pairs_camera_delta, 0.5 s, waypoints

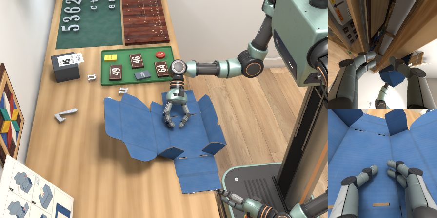R 52 62 1545, -2 98 -21, -95 -8 -29, 19, tips 0 -18 145, 12 18 147, -12 18 147. L 220 315 1385, -77 -27 58, -40 -50 -77, 30, tips 0 24 146, 12 -23 147, -12 -22 146. Base. Camera 1957, 0 -72 -69

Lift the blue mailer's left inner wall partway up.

R: position x=+5 y=+7 z=+8 rotation rx=+1.1 ry=+0.4 rz=-0.4 grip=+19 thumb thumb_x=+0 thumb_y=-19 thumb_z=+4 index index_x=+0 index_y=+0 index_z=+0 middle middle_x=+0 middle_y=+0 middle_z=+0 | L: position x=-16 y=-42 z=-36 rotation rx=-7.0 ry=+2.9 rz=+1.7 thumb thumb_x=+0 thumb_y=+0 thumb_z=+0 index index_x=+0 index_y=+0 index_z=+0 middle middle_x=+0 middle_y=+0 middle_z=+0 | base forward=+0 left=+0 turn_left=+0.0
